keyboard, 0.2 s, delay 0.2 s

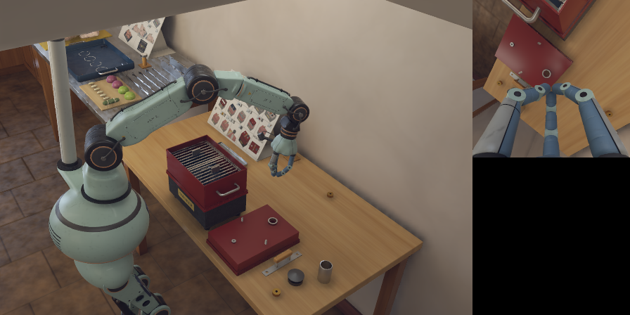R 166 1054 1396, -22 97 -14, 70 25 67, 4, tips 0 -10 146, 9 5 146, -8 5 147. Base. Camera 1301, 1 58 82, 100 -2 0

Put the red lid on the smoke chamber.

> d9 f54 s5 e1 x1
